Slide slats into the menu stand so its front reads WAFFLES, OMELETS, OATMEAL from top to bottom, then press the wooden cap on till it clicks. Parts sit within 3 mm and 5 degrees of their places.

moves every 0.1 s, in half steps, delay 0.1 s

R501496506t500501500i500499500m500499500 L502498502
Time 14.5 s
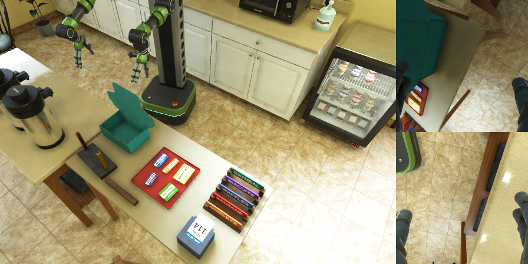C551 R322748599500600500467500406126t500425646i512574647m488574647e344662659 L420739542484588455529548583126t500575645i512426647m488426647e453677635

R514506505500510500500t500509500i500491500m500491500
R531520507500526500500t500512500i500488500m500488500
R555538508498548500500t500511500i500489500m500489500
R576554508498570500500t500510499i500490499m500490499
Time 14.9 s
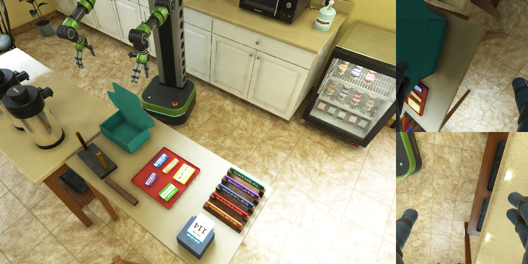C551 R325750599500600500459500409112t500435646i512564647m488564647e344662659 L420740542484588455529548583126t500575645i512426647m488426647e453677635

R580552508500584498500t500511500i500489500m500489500
R572538507500592498500t500511500i500489500m500489500
R553516508503596494500t500512500i500488500m500488500 L500498504
R539496508503598490500t500511500i500489500m500489500
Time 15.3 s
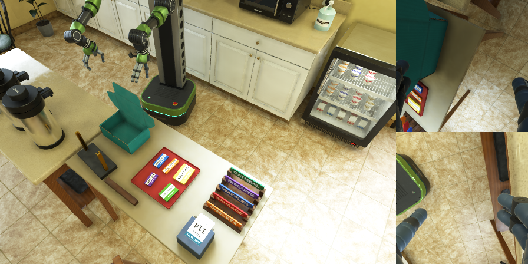C551 R336758599500600500423500436087t500447646i512551647m488551647e348669664 L421739542484588455529548583126t500575645i512426647m488426647e453677635

R527476509503598486500t500501500i500499500m500499500
R523462514504594480500t500511499i500492499m500492499
R518460516504582480500t500504500i500496500m500496500
R517464514502566482500t500511499i500491499m500491499
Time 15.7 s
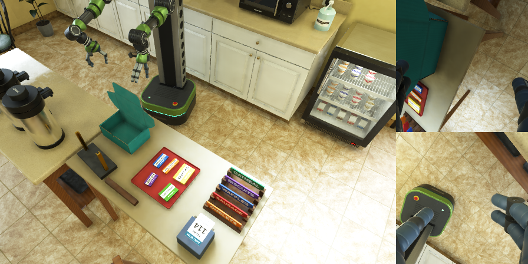C551 R341755600507600501401507485069t500457646i512543647m488543647e350680675 L420740542484588455529548583126t500575645i512426647m488426647e453677635

R511474511501544488500t500524495i500480497m500480497
Rt500499500i500501500m500501500
Ri500505501m500505501
hold
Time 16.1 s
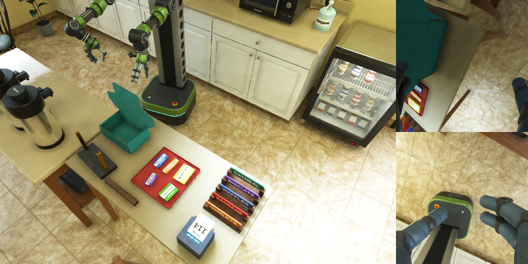C551 R343751602514599499401514509047t500469644i512533646m488533646e351686683 L420739542484588455529548583126t500575645i512426647m488426647e453677635

hold
hold
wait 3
R502498504
hold
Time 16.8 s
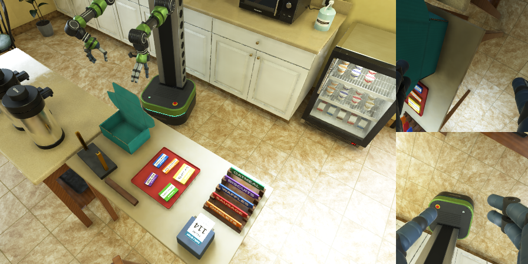C551 R343751602514599499401514509064t500459645i512540647m488540647e351686684 L420740542484588455529548583126t500575645i512426647m488426647e453677635

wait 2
R500496502 L502496502
R500486502e498486496 L502486502e498484496
R500470502e498470496 L502470502e498468496
R502458502e498456496 L502458502e498454496
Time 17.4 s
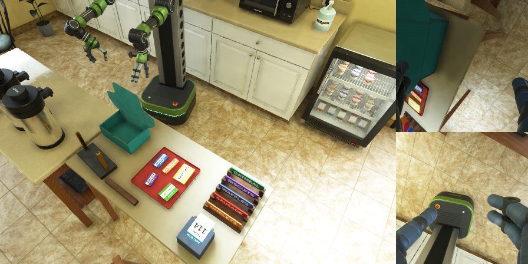C551 R343750602514599499401514509064t500459645i512540647m488540647e351686684 L420739542484588455529548583126t500575645i512426647m488426647e453676635

R502456502e498454496 L502456504e498452496
R502468504e498464496 L502468504e498462496
hold
hold
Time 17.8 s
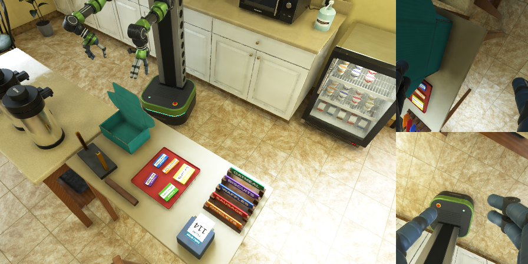C551 R343744602514599499401514509064t500459645i512540647m488540647e351680684 L421733542484588455529548583126t500575645i512426647m488426647e453670635

R500498500500502500500
R500498500
hold
hold
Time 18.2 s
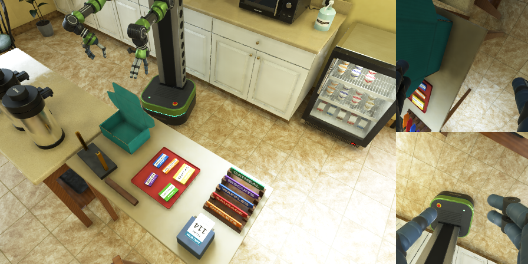C551 R343744602514599499401514510064t500459645i512540647m488540647e351679684 L420732542484588455529548583126t500575645i512426647m488426647e453670635

B501501501
B504505509
B510511521
B516519534
B522526545
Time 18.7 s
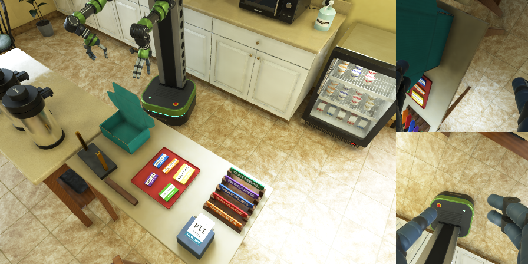C551 R348744598514599499401514507064t500459645i512540647m488540647e354679679 L427731540486588454527548583126t500575645i512426647m488426647e458669633

B527532555
B530537564
B532540570
B533542573
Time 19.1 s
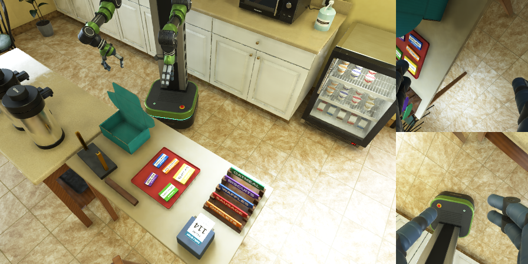C551 R381744570514599502401514491064t500459645i512540647m488540647e373679652 L469732526493588453513548587126t500575645i512426647m488426647e483669623

B534543574
L499496508 B533543574
B532540570
B530537564
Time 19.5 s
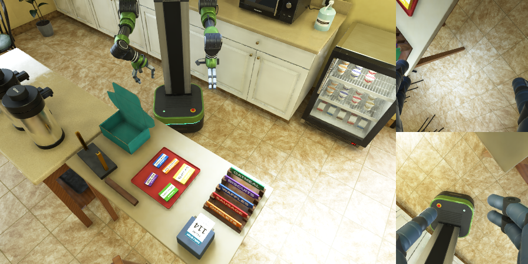C551 R432744544513599505406514469064t500459645i512540647m488540647e406679623 L527732521504588452493548588126t500575645i512426647m488426647e520670619

B526532557
B522526547
B517519535
B511513522
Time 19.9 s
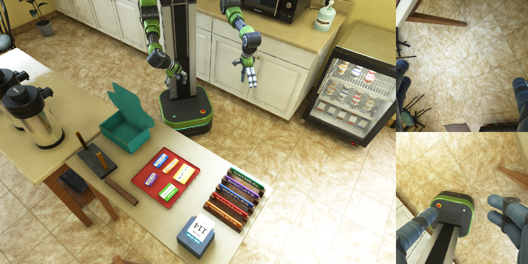C551 R477744532512599507413513453064t500459645i512540647m488540647e436679605 L574733526512588454477548585126t500575645i512426647m488426647e548670622

B504506510
B502501502
B504499500
B507499499
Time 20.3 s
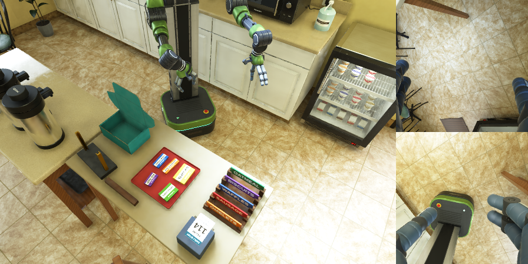C551 R487744531512599507415514449064t500459645i512540647m488540647e443679601 L584732529514588454474548584126t500575645i512426647m488426647e555670623

B511499499
B515500500
B518500500
B520500500
